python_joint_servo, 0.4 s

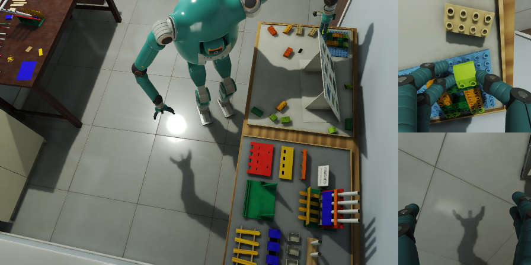R joints 9 44 -60 58 -149 17 131, 73 -418 340, 0 -1 -100, 1 100 -1, 126, tips 0 -75 146, 12 74 147, -12 74 147. L joints 86 138 -116 101 -69 43 103, 163 691 841, 6 11 -99, -68 73 3, 30, tips 0 24 145, 12 -29 147, -12 -18 150. Torso joints 427. Base. Camera 1200 -300 2304, -41 4 -91, 31 94 -10
right.servo_j([0.149, 0.760, -1.041, 1.011, -2.605, 0.297, 2.290])
right.gripper.move(0.126)
right.move_thumb(0.000, -0.075, 0.146)
right.move_index(0.012, 0.074, 0.147)
right.move_middle(-0.012, 0.074, 0.147)
left.servo_j([1.502, 2.405, -2.021, 1.765, -1.206, 0.759, 1.799])
left.gripper.move(0.030)
left.move_thumb(0.000, 0.024, 0.145)
left.move_index(0.012, -0.029, 0.147)
left.move_middle(-0.012, -0.018, 0.150)
torso.move(0.427)
base.move(0.000, 0.000, 0.000)

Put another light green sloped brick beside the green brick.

left.servo_j([1.510, 2.372, -2.076, 1.754, -1.194, 0.702, 1.784])
left.gripper.move(0.016)
left.move_thumb(0.000, 0.010, 0.141)
left.move_index(0.012, -0.030, 0.147)
left.move_middle(-0.012, 0.001, 0.143)
